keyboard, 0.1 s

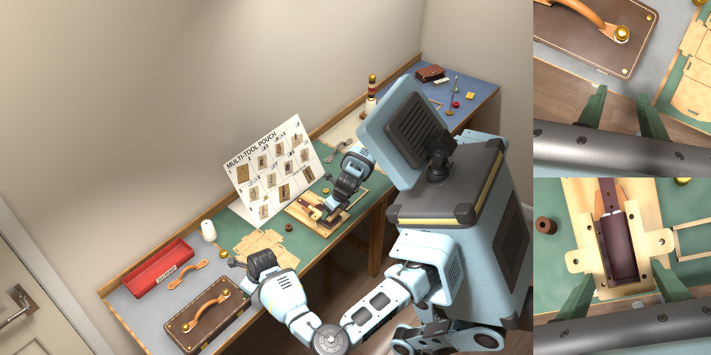R 107 1331 1201, -26 94 23, 71 2 70, 75. L -192 1282 838, -30 94 19, 55 0 84, 41. Base. Camera 2213, -7 68 73, 99 11 0

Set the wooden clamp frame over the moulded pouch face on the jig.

R> f1 x10
